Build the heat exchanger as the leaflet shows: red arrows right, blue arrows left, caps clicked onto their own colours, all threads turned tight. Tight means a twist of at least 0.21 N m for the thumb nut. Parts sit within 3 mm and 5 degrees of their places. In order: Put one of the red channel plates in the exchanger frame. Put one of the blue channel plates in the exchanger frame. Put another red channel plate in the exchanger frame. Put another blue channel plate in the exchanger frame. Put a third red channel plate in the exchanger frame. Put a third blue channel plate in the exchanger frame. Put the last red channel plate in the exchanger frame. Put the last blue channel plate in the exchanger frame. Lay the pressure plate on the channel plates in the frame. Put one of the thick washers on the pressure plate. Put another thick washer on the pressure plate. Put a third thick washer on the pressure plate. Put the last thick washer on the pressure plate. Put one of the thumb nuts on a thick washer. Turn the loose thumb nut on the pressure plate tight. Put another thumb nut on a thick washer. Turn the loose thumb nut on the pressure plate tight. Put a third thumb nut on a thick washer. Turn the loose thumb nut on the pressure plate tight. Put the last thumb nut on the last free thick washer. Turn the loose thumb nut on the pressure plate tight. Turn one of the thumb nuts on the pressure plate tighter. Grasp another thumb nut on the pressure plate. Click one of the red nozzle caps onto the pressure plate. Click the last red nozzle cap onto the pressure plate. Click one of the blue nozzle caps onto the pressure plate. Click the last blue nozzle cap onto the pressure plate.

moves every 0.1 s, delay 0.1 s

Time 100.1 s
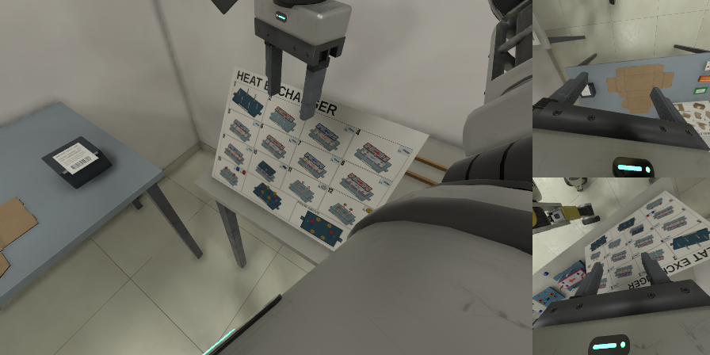C552 R508547325500600500440500580068e577511333 L371494249500600500420500440110e401471199 E464552

L501500500 B436496554
B439497551
B445498546
B452498539
B462499532
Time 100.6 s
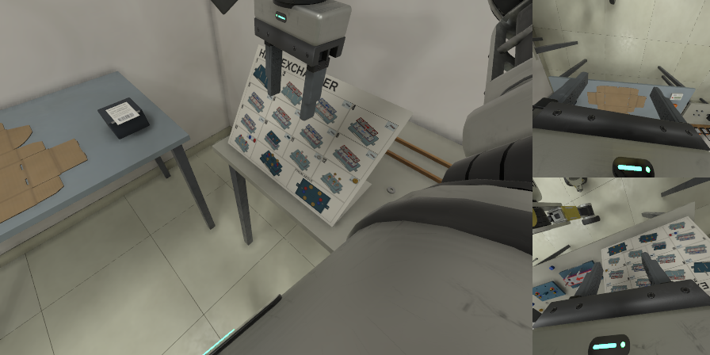C552 R508551322500600500441500580068e577514330 L370498248500600500420500440110e401475196 E464552

L500500503 B472499523
R500500502 L499501503 B483500514
L499501503 B494500504
B500500494
B501500484
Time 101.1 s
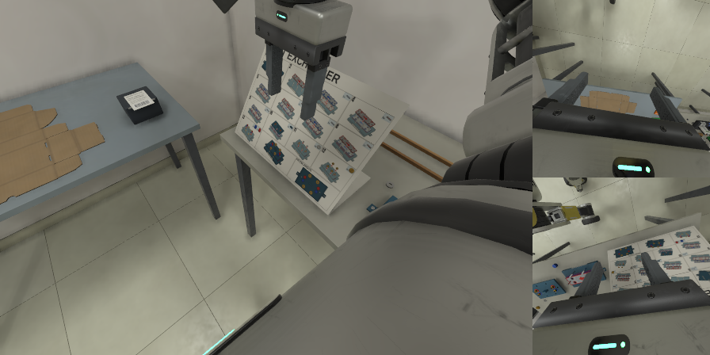C552 R509552325500600500442500581068e578516330 L371499252500600500419500441110e402476195 E464552

B500500474
R502500499 L502499500 B500500464
B500500455
B500500447
L500500501 B499500440
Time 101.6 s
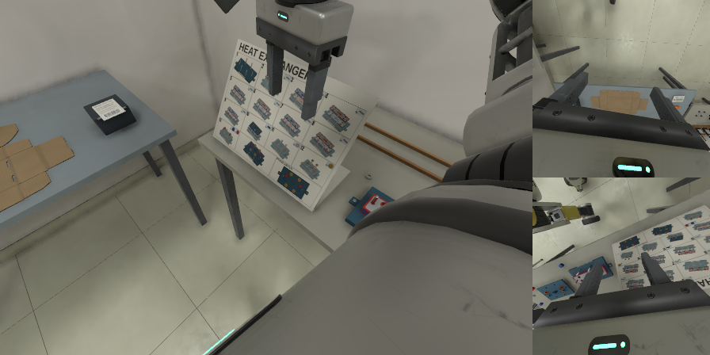C552 R512550326500600500443500582068e580514331 L372498256500600500418500443110e404474197 E464552

B499500434
R501500499 B500500429
B500500424
B500500421
L500500500 B500500419
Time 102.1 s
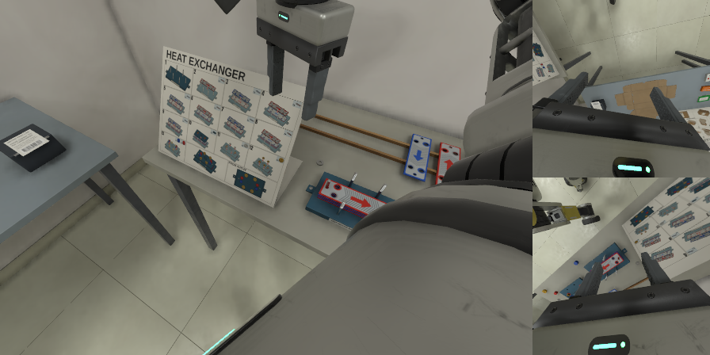C552 R510546326500600500443500582068e576510332 L370493258500600500418500443110e401470197 E464552

B500500418
B500500419
B500500422
B500500425
B500500429
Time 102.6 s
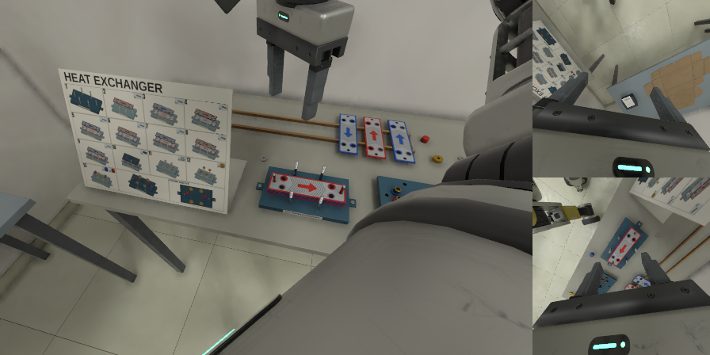C552 R512550328500600500444500583068e579514333 L371497260500600500417500444110e402474200 E464552

B500500434
B500500441
B500500449
L500500499 B500500458
R499500500 B500500466
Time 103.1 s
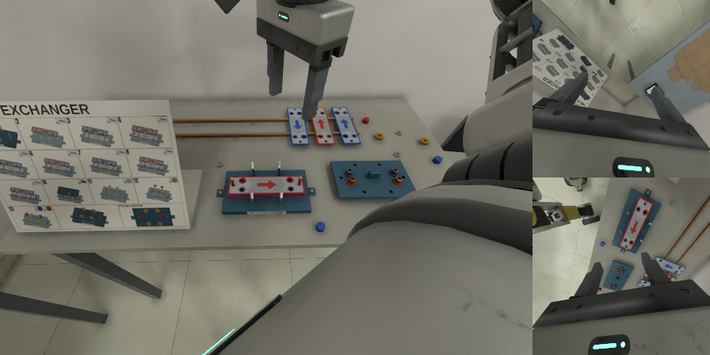C552 R511551323500600500441500581068e579515329 L372498251500600500419500441110e405475192 E464552

B500500475
B500500486
R499500500 L499500499
hold
hold
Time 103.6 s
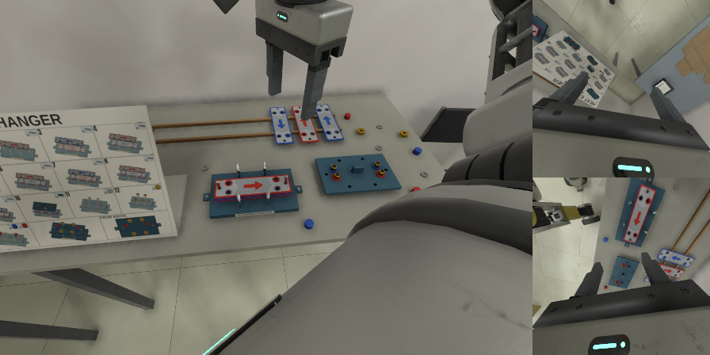C552 R504549326500600500441500581068e573512331 L365496253500600500419500441110e397472197 E464552

hold
L501500500
hold
hold
R500504505500498500506
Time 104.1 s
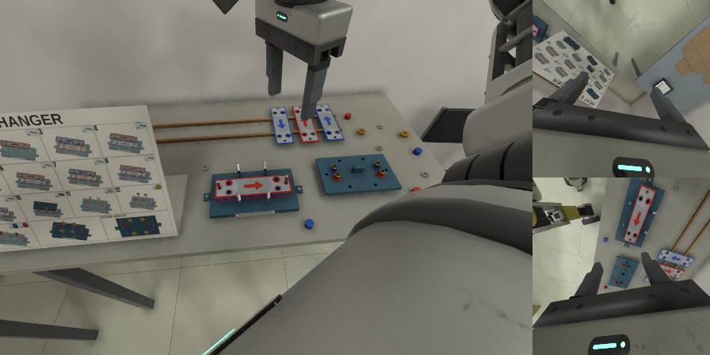C552 R504549326500600500441500581068e573512331 L366496253500600500419500441110e397472196 E464552

R501509512500496499500
R502518524501492499500
R502526534502487499500
R503533542502484498500
R503537547502482498500
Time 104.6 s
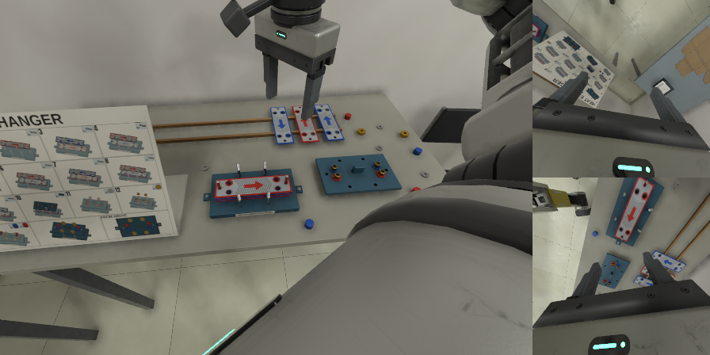C552 R505558337502600501430500571074e574516331 L366496253500600500419500441110e397473196 E464552

R503538550503482498500
R503538551503481498500
R502539551504481499500
R502539551504481499500e491507505
R502538551504481499500
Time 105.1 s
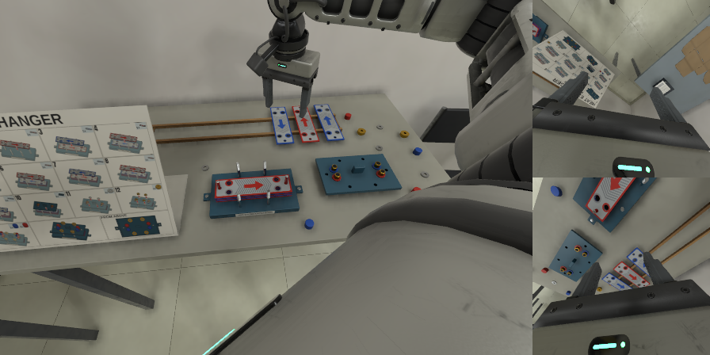C552 R506578364504600507410500544074e572523333 L366496253500600500419500441110e397472196 E464552

R502538551504481499500
R502539551504481500500
R501538551504482500500
R501538550503482500500
R500537547503483500500
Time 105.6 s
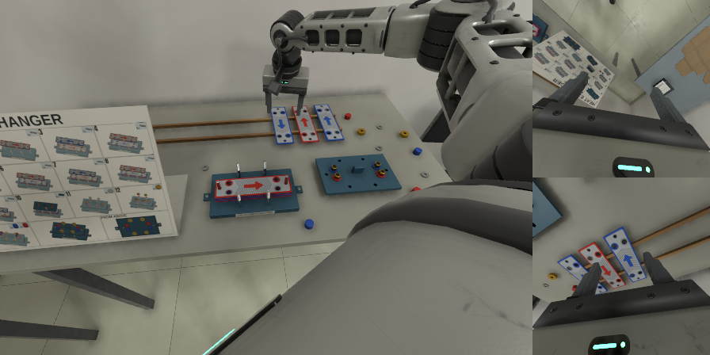C552 R508599391502599513401501511074e562529338 L366496253500600500419500441110e397473196 E464552

R500533539504486501500
R499527529503489501500
R500517517502493501500
R499509508
R499504503
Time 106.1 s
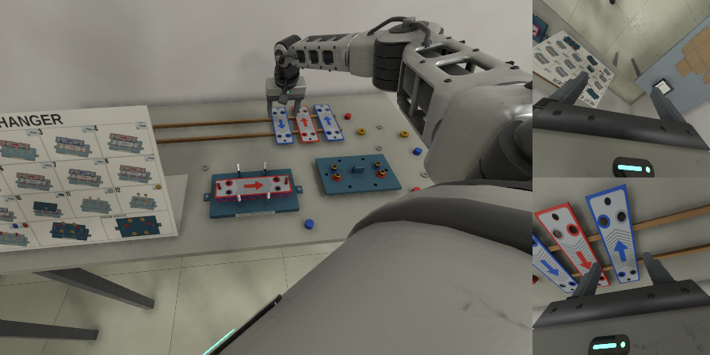C552 R508613406498599517400500490074e548538340 L366496253500600500419500441110e397473196 E464552

hold
hold
hold
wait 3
R500503500
R500506500
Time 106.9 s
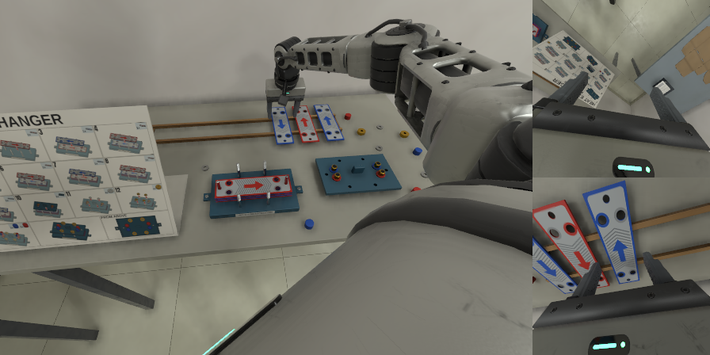C552 R508614407498598517400500491074e547538340 L366496253500600500419500441110e397473196 E464552

R499512500
R500515501
R500516501
R500513501
R500509500
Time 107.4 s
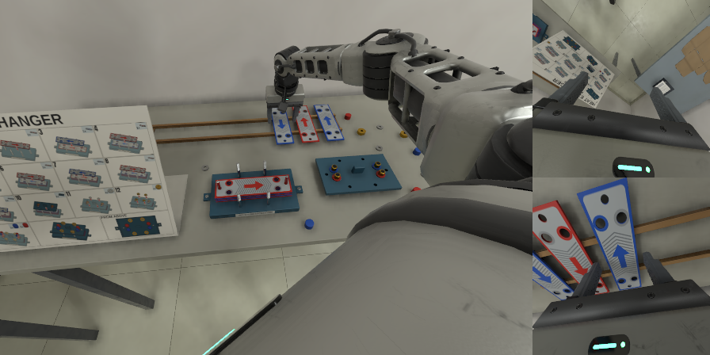C552 R508620407498598517400500491074e545542340 L366496253500600500419500441110e397473196 E464552

R500504500
hold
R500501500
R500501500500500499460
R500500500500500500460
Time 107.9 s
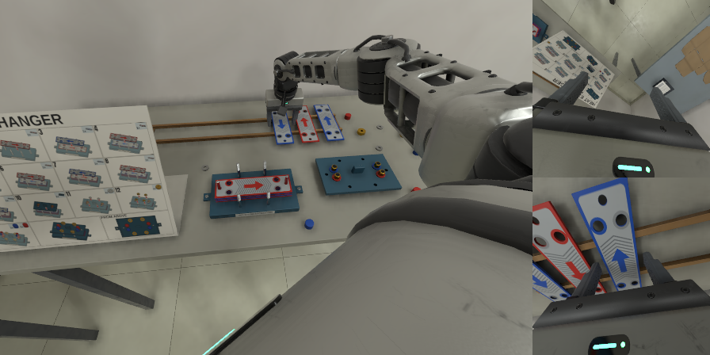C552 R508623407498598517400500491074e543543340 L366496253500600500419500441110e397473196 E464552

R500500500500500500460
R500500500500500500490
R500500500500500500490
R500500500500500500490
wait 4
R500495499500501500500
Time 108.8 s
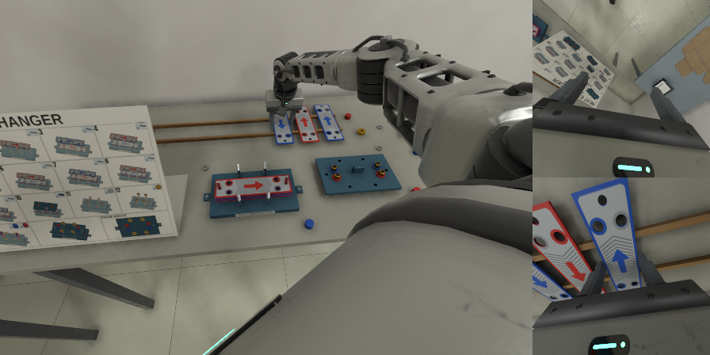C552 R508623407498598517400500490057e543543340 L366496253500600500419500441110e397473196 E464552

R499489497500503500500
R497477491500508500500
R495467483500515500500
R492461473500523500500
R490461463500530500500
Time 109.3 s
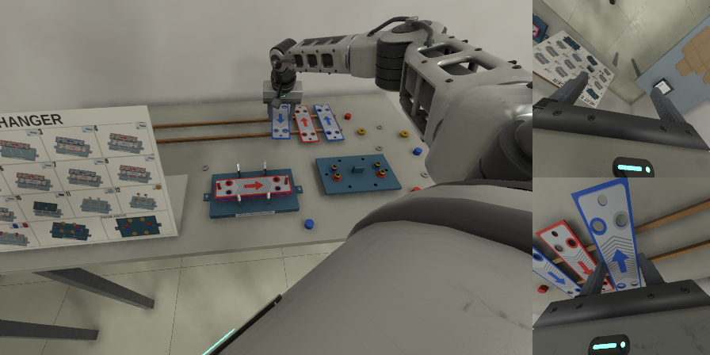C552 R506612402501598518400500507057e549537340 L366496253500600500419500441110e397473196 E464552

R487469454499534500500e514479499
R485479447499536500500
R482490442499536500500
R481497439499536500500
R480500437499536500500
